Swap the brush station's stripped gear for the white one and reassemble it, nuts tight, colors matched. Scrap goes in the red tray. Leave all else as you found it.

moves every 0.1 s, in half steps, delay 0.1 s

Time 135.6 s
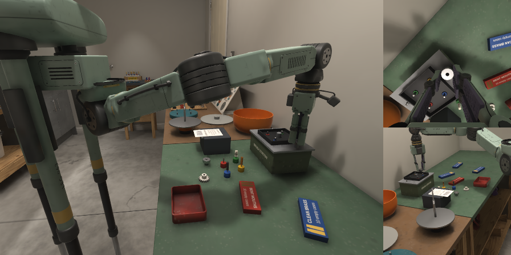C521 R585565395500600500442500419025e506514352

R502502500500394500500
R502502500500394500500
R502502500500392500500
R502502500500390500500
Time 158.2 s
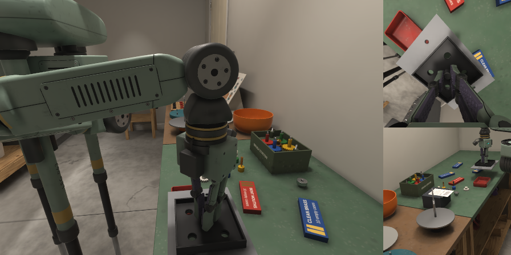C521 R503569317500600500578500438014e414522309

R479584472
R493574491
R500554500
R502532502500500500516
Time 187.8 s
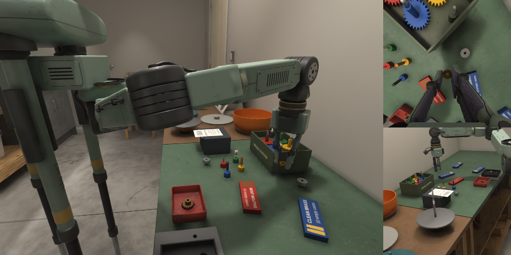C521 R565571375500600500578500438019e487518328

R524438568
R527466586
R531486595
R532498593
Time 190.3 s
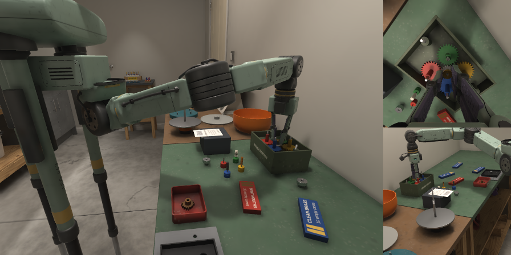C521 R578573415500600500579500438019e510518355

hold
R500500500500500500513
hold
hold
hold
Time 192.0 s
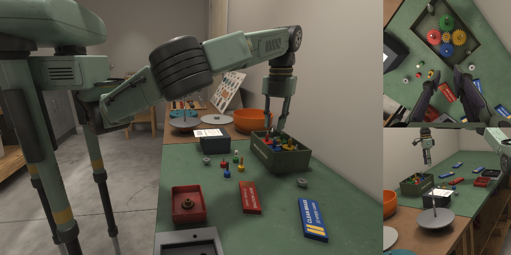C521 R565554397501600500579499438029e495508341

R430508409
R430514409
R432518413
R434524413
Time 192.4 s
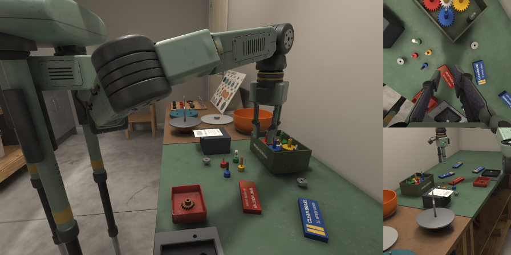C521 R548556376501600500579499438029e478509325

R432524411
R432524413
R432524413
R434524415
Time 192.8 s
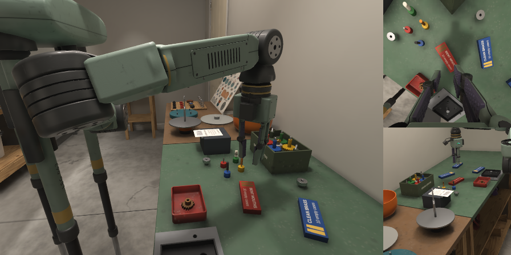C521 R534561357501600500579500438029e459514314

R434524413
R434524415
R434524415
R432524413
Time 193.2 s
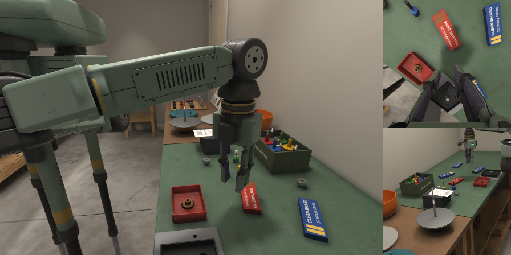C521 R520566339501600501579500438029e439520308

R432524413e410506504
R434524415e411492512
R436526414e421502513
R439530420
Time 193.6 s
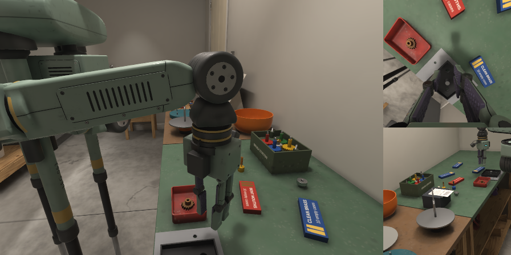C521 R506571320501600501579500438029e419523308

R455532442
R477536470
R493530489
R500516498
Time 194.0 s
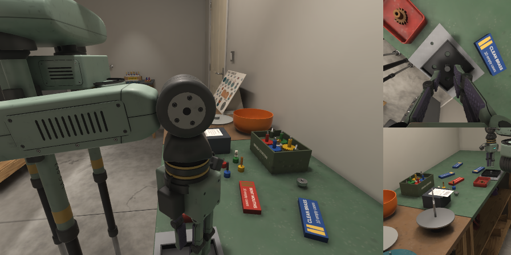C521 R498577310501600501579500438029e408528310

R500506500
hold
hold
hold
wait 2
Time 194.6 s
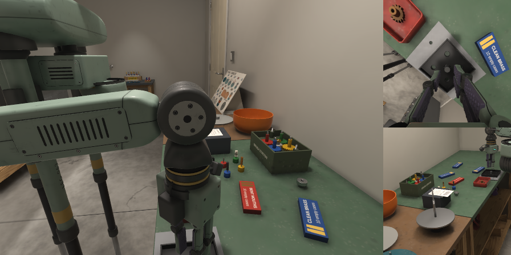C521 R498580310500600500579500438029e408529310

R498522502
R498544502
R500550500
R500540498
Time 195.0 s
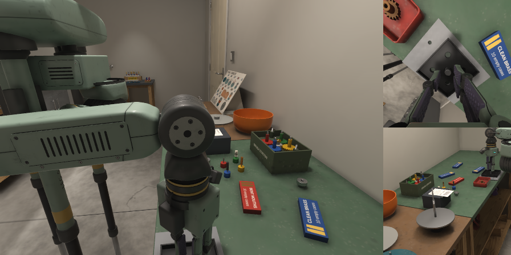C521 R498584310500600500579500438029e408531309

R500522500
hold
R500500500
R500500500500500500471
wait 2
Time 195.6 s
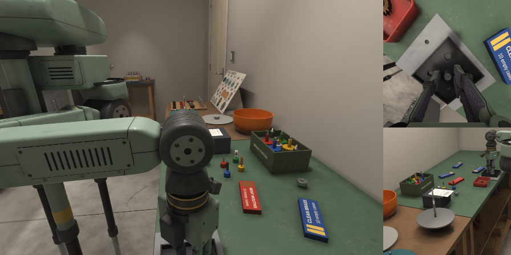C521 R498590310500600500579500438029e407533309

hold
hold
hold
hold
hold
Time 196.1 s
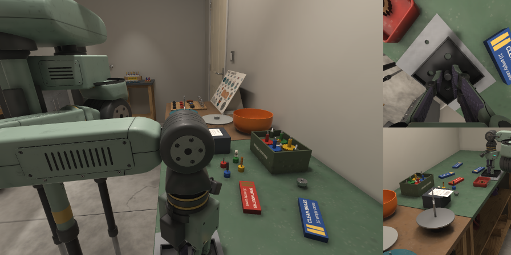C521 R498590310500600500579500438017e407533309

hold
hold
hold
hold
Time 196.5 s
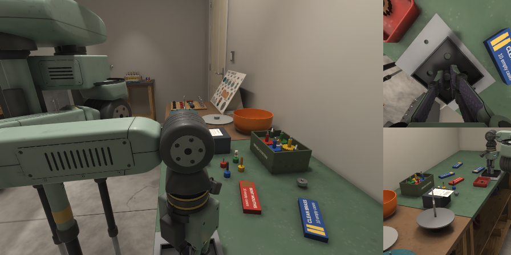C521 R498590310500600500579500438014e407533309

R502474502
R509448511
R528438537
R549448563
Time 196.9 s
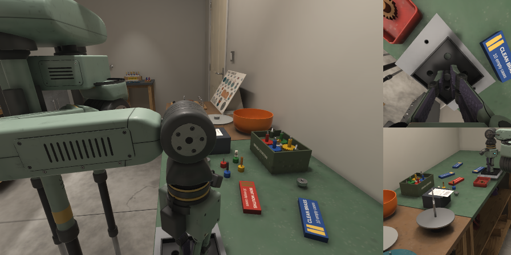C521 R499584311500600500579500438014e408531309

R563458580
R566468585
R568470589500500500500
R568470587
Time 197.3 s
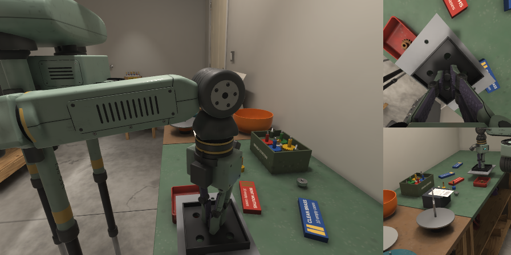C521 R511575326500600500579500438014e423524308

R568470587
R568472587
R566472585
R568470587
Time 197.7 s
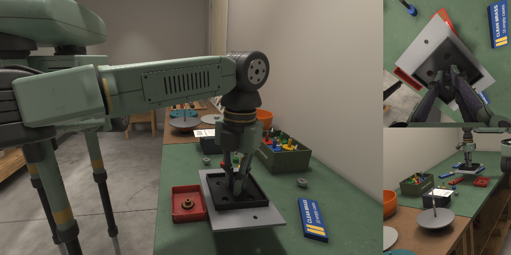C521 R525569345499600500578500438014e443517309

R568470585
R566472585
R568476587
R570478589
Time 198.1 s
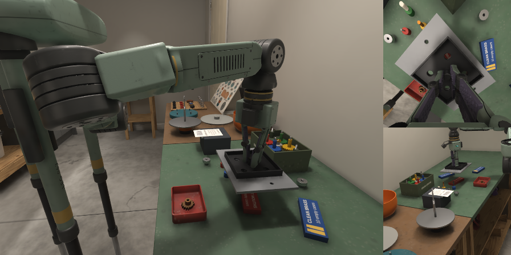C521 R539563364499600500579501438014e463512316

R570484589
R568488589
R568490589
R568492587
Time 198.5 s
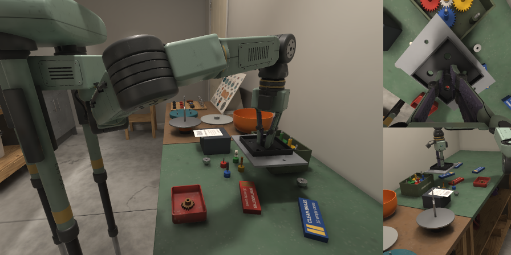C521 R554560383499600500579501438014e483509329

R570492589
R568492587
R563492582
R558494574
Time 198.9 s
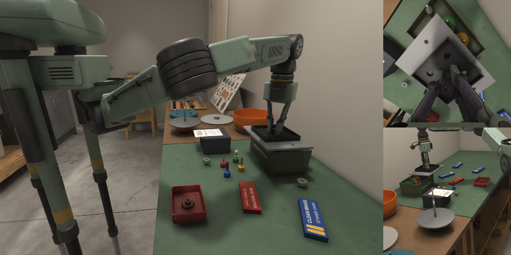C521 R567559400499600500578501438014e500509345

R542502552
R525510529
R511510507
R502506500
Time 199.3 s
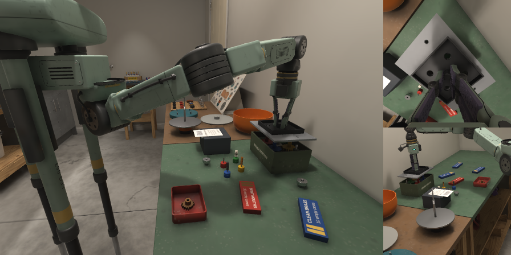C521 R577559415499600500579500438014e508510358

hold
hold
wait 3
R500512502
R500526502
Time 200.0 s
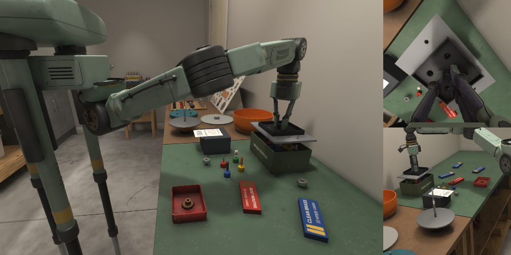C521 R578560415500600500579500438014e508511358

R500530502
R500524500
R500518498
R500518498
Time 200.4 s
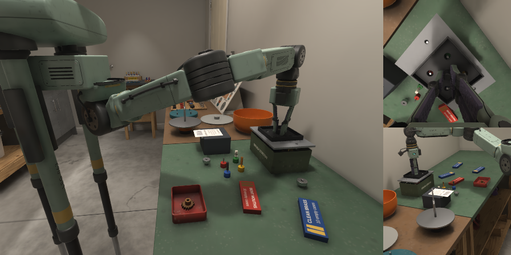C521 R578566415500600500579500438014e509513357

R500510500
hold
hold
R500500500500500500516
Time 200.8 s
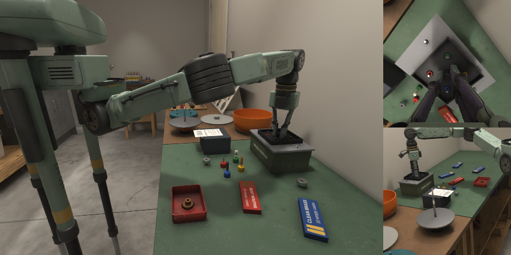C521 R578568415500600500579500438014e509514357

hold
hold
hold
hold
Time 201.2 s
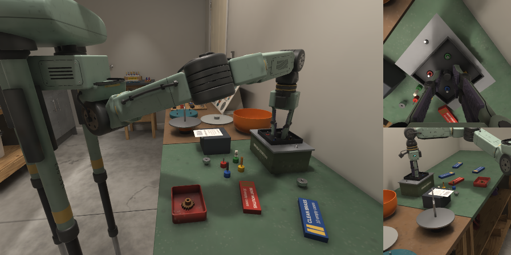C521 R578568415500600500579500438029e509514357

hold
R500490500500498500500
R500468500500496500500
R500456484500488500508
R503460457500480500500
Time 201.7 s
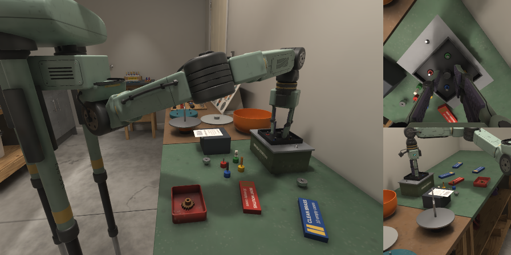C521 R578565415500600500579500439030e509513357

R506476427500476500500
R506490411500474500500
R507498401500472500500
R509502398500472500500
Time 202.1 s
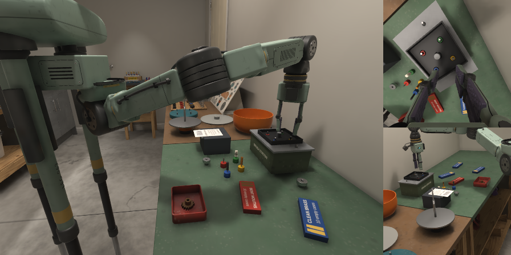C521 R579559401500600500588500453038e505512351

R507516403500470500500
R506536411498468500500
R506558429498468500500
R503572457500472500500
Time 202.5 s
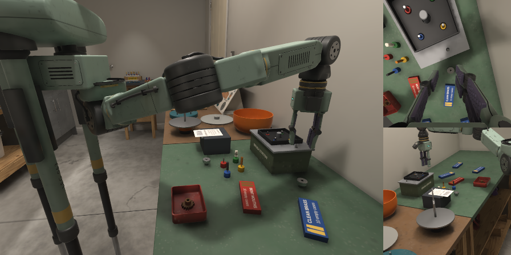C521 R581563381500600500597500474038e500516342

R502570478500480500500
R501554490500490500500
R500530496500496500500
R500512500
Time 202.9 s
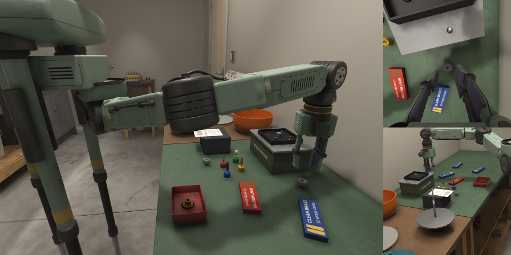C521 R581576374500600500599500489038e499523337

R500504500
hold
hold
hold
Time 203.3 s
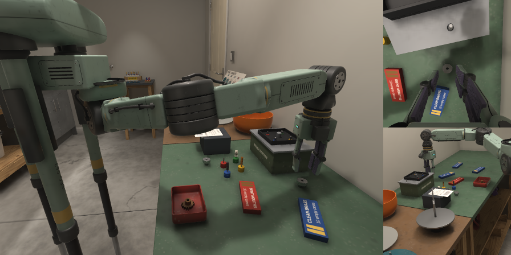C521 R581579374500600500599500490038e499524337

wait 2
R500522500
R500544500
R500550498
R500540498
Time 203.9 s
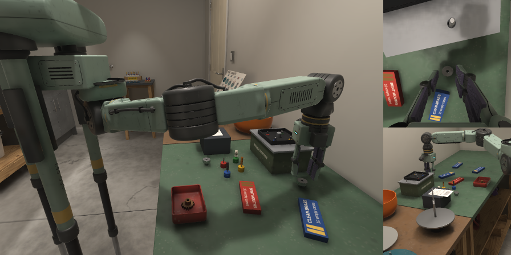C521 R581585374500600500599501490038e499526337

R500524500
hold
hold
R500498500498500500462
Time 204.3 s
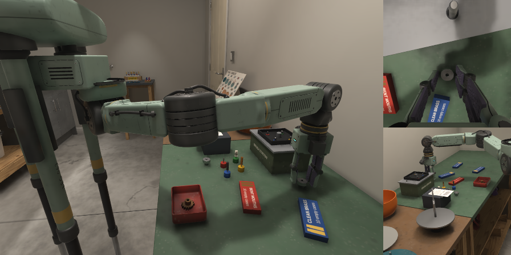C521 R581589374500600501599500490038e499529336

hold
R500500500
hold
hold
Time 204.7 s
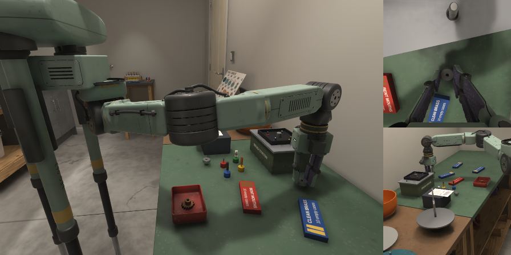C521 R581589374500600500599500490026e500529336

hold
hold
hold
hold
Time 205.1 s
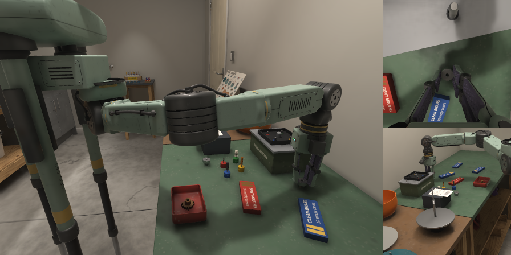C521 R581589374500600500599500490025e500529336

hold
R500480500500488500500
R500456500500470500500
R500434504502440500500
R501424508502412500500
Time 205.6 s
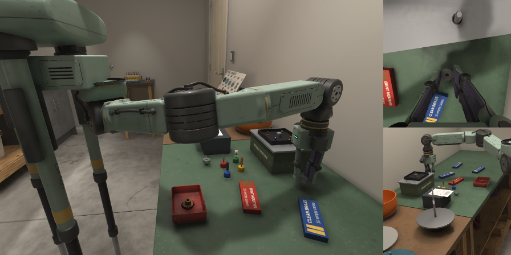C521 R581584374500600500600500500025e499527336

R503420512500400500500
R504420518500394500500
R503426524500396500500
R505430532500394500500
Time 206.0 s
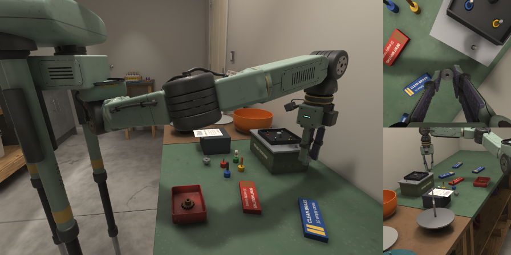C521 R582568376500600500577500563025e501521340

R507446544500396500500
R508456553500396500500
R511470561500400498500
R510484559500414498500
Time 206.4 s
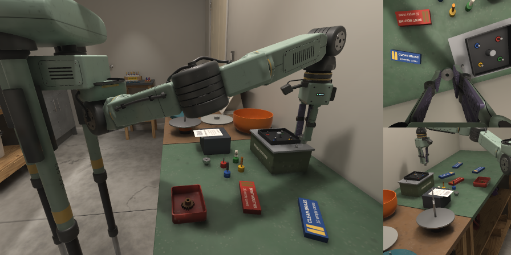C521 R583556384499600501520500598025e505517347

R507498546500440500500
R505508528500464500500
R503510512500484500500
R500506504
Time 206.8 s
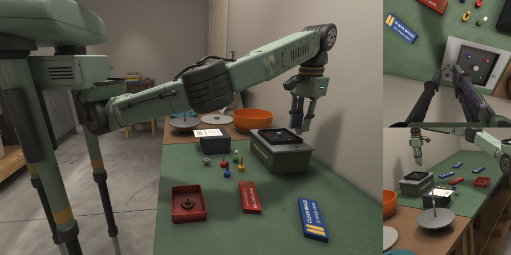C521 R584554394500600500466500594025e508518353

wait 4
R500500500
hold
hold
R500520500
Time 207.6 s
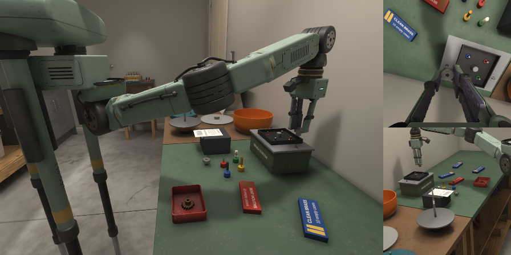C521 R585555395500600500463500593025e509518353

R500538500
R500540500
R500532500
R500524500
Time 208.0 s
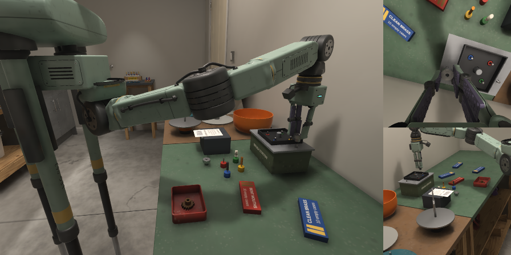C521 R585561395500600500462500593025e509521352

R500518498
R500512500
hold
hold
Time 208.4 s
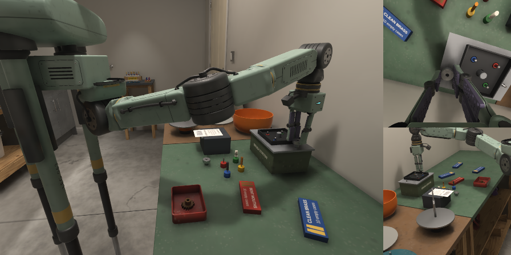C521 R585565395500600500463500593025e509523350

R500502502500546500500
R500502502500592500500
R500502502500612500500
R500502502500612500500
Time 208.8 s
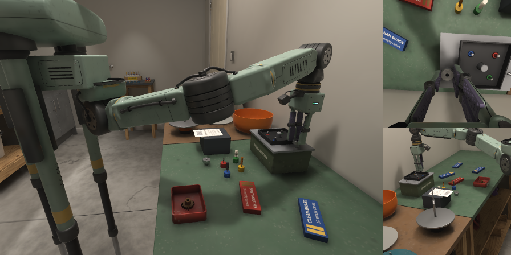C521 R585565395500600500494500600025e508522350

R500502502500614500500
R502502502500614500500
R502502502500614500500
R502502502500614500500
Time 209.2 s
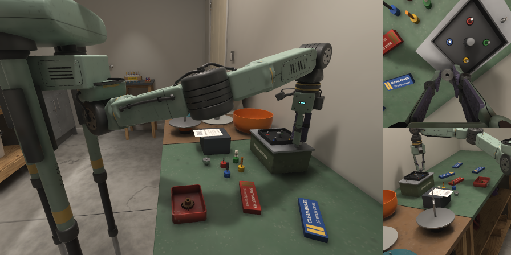C521 R584565395500600500569500572025e508520350

R502502500500612500500
R502502500500612500500
R502502500500612500500
R502502500500612500500
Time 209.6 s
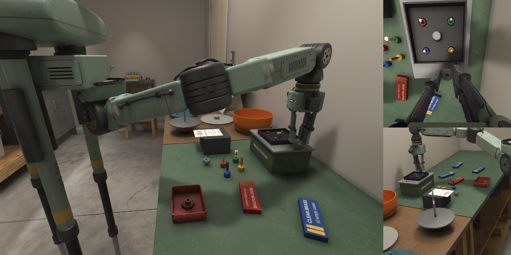C521 R584565395500600500600500497025e507518351

R502500500500614500500
R502500500500612500500
R502500500500614500500
R500500500500614500500
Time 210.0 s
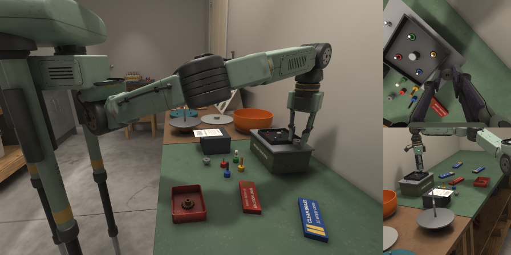C521 R585565395500600500566500425025e506515351

R500500500500614500500
R500500500500614500500
R500500500500612502500
R500500500500610500500e500498502
